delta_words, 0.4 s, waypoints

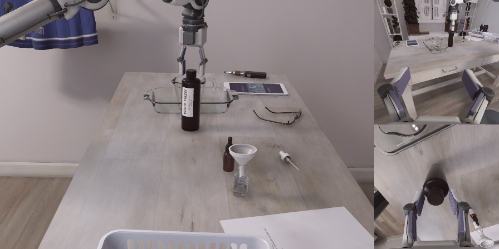R 20 382 1317, -1 100 -1, 95 0 -31, 48. L -592 364 1747, 92 7 -39, -39 2 -92, 96. Camera 1452, 0 39 92, 100 -1 0

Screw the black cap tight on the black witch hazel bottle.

R down 1 away 1 ccw 50 L right 0 tipaway 0
